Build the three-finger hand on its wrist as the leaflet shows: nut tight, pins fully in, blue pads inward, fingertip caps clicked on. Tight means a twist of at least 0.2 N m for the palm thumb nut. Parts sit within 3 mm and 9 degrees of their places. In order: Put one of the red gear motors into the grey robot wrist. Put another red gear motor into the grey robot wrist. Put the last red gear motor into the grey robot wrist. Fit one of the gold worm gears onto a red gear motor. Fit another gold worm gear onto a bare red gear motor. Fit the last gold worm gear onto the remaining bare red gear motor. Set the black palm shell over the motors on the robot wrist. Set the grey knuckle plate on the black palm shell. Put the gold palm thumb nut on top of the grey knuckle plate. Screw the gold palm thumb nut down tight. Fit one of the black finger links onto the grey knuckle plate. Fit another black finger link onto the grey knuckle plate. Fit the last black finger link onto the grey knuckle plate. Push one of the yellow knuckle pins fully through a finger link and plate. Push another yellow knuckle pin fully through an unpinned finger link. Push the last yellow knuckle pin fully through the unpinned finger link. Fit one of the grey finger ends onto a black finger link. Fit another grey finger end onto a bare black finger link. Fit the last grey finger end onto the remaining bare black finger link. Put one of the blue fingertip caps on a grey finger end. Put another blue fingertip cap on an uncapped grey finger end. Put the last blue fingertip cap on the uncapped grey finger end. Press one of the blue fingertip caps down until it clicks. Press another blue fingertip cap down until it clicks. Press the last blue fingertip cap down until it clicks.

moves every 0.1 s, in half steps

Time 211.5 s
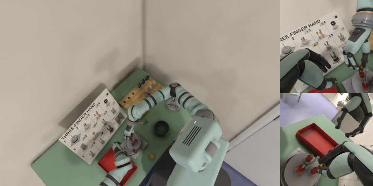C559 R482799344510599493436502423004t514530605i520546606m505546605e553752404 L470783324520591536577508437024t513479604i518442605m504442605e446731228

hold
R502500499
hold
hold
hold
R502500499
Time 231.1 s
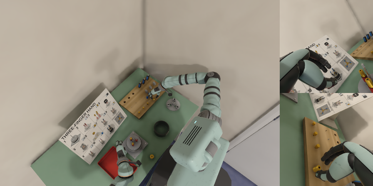C559 R524815428499600500401499490023t513521605i520557606m506557605e607735412 L471786326500583555548548427024t513479604i518442605m504442605e450743220

R501502497
R501510497
R502512499
R502512499t500503500i500497500m500498500
R501510497t500506499
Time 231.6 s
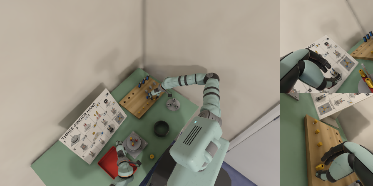C559 R524818428499600500401499489021t513523605i520556606m506556605e606737412 L471786326500583555548548427024t513479604i518442605m504442605e450743220

R501506497t500502500
R502502499m500499500
Rt500499500
hold
Rt500503500i500496500m500497500
Rt500505500i500494500m500495500
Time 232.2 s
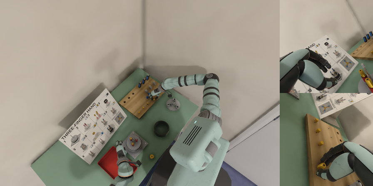C559 R524819428499600500401499490015t513526605i520553606m506553605e606738412 L471786326500583555548548427024t513479604i518442605m504442605e450743220

Rt500505500i500494500m500495500
Rt500505500i500494500m500495500
Rt500505500i500493500m500495500
Rt500500499i500498499m500495500
R501498497t500503499i500496498m500499499
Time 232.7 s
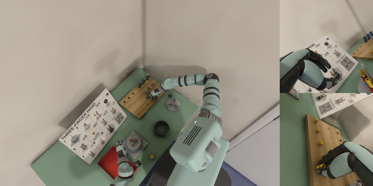C559 R524819428499600500401499490006t512528605i520547606m506547606e606738412 L471786326500583555548548427024t513479604i518442605m504442605e450743220

R501498497t501508498i499495498m500498499
Rt501511497
Rm500498499
Rt502508497m499497498
Rt502507498i498495498
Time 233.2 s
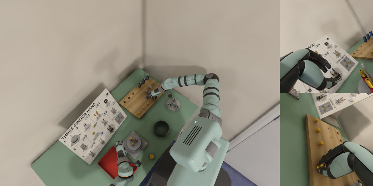C559 R524819428499600500401499490003t512531604i521547606m505548605e606738412 L471786326500583555548548427024t513479604i518442605m504442605e450743220

hold
hold
R501492497
R501488497
R501484497
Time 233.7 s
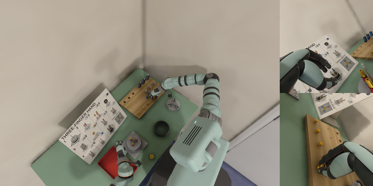C559 R524818428499600500401499490004t512530604i520546606m505547605e606738412 L471786326500583555548548427024t513479604i518442605m504442605e450743220

R501478497500498500500
R498466489499496498500
R493456478499492498500
R486450462500482500500
R481448446500472500500
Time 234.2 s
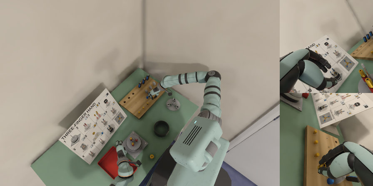C559 R521808422500600500402500479004t512530604i520546606m505547605e607732412 L471786326500583555548548427024t513479604i518442605m504442605e450743220

R477452437500466500500
R476458430498462501500
R476464430498462501500
R476466430500462500500e469502507
R475470433500462500500
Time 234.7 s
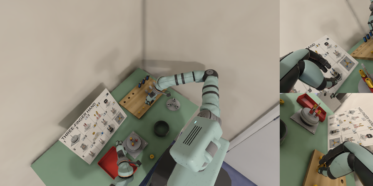C559 R514798404500600501416500446004t512530604i520546606m505547605e603731413 L471786326500583555548548427024t513479604i518442605m504442605e450743220

R475472433497462499500
R476474435499464498500
R477476437500464500500
R479478436498462501500
R478480434498462501500
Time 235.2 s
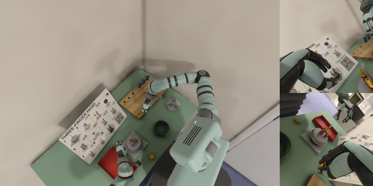C559 R508792386500600500440500420004t512530604i520546606m505547605e592735415 L471786326500583555548548427024t513479604i518442605m504442605e450743220

R476482435500464500500
R475482433500464500500
R477484432500464500500
R476484430500464500500
R476486430500464500500
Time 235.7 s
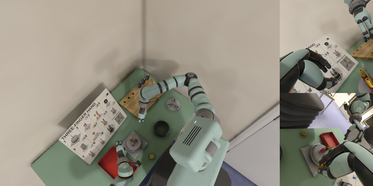C559 R501788368500600500472500404004t512530604i520546606m505547605e575739414 L471786326500583555548548427024t513479604i518442605m504442605e450743220

R476490428500464500500
R473494423499464498500
R472498421500464500500
R474506424500466500500
R477514432500474500500
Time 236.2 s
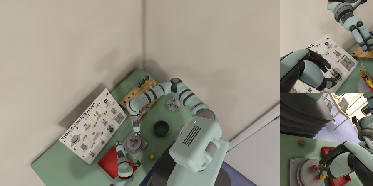C559 R493789347501600500505500400004t512530604i520546606m505547605e553744407 L471786326500583555548548427024t513479604i518442605m504442605e450743220

R485524453498486501500
R494530475
R501526490
R502518499501500502500
R501510502
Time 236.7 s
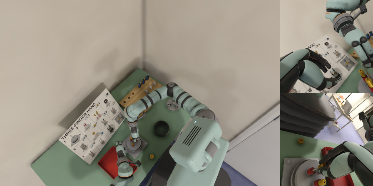C559 R491796342501600500509500400004t512530604i520546606m505547605e547749403 L471786326500583555548549427024t513479604i518442605m504442605e450743220

R502504499
Rt503508498i499494498
hold
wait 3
R503498501
R504498502
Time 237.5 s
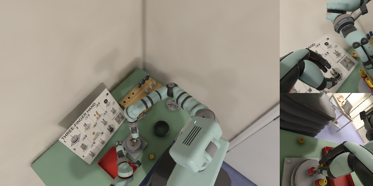C559 R491797342500600500509500400003t512531605i520546606m505547605e548750402 L471786326500583555548549427024t513479604i518442605m504442605e450743220

hold
hold
hold
R501500497499500494500
R499504498496500490500
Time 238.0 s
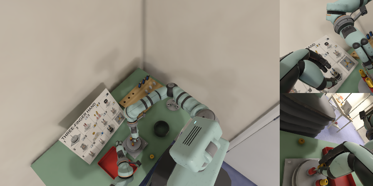C559 R491797342503600499509499400003t512531605i520546606m505547605e547750402 L471786326500583555548549427024t513479604i518442605m504442605e450743220

R500506500496500490500
R502506499497500492500
R502504499
R502502499
R502502499
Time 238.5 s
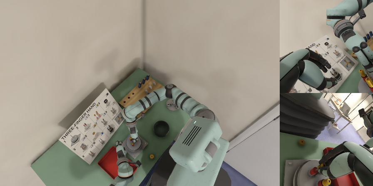C559 R491799342508600497509497400003t512531605i520546606m505547605e546751401 L471786326500583555548549427024t513479604i518442605m504442605e450743220

R503502501
hold
R502500499
hold
hold
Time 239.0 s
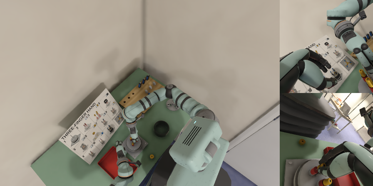C559 R491800342508600498509497400003t512531605i520546606m505547605e546751401 L471786326500583555548549427024t513479604i518442605m504442605e450743220

hold
R503500501
R503504501
R502508499
R502510499
R502508499
